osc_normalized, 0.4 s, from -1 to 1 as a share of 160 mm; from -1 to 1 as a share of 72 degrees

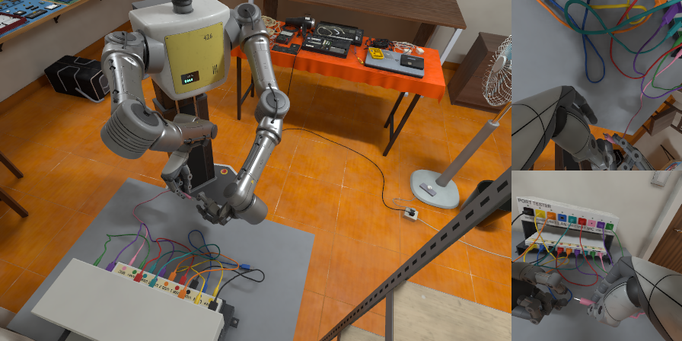R 406 -253 113, 39 2 -92, 22 -97 7, 0, tips 17 40 134, 17 60 135, 7 49 68, -11 46 60. L 459 -233 106, -95 -32 0, -3 10 99, 16, tips 16 -28 122, 18 -74 124, 7 -47 80, -11 -44 71. Base. Camera 998 -435 923, -50 42 -76, 60 80 4

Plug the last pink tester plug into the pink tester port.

[0.028, -0.159, 0.169, 0.042, -0.017, -0.193, 1.00, 0.000, 0.000, 0.000, 0.000, 0.000, 0.000, 0.000, 0.000, 0.000, 0.000, 0.000, 0.000, 0.223, 0.235, 0.302, -0.068, -0.183, -0.121, 0.70, 0.000, 0.000, 0.000, 0.000, 0.000, 0.000, 0.000, 0.000, 0.000, 0.000, 0.000, 0.000, 0.000, 0.000, 0.000]
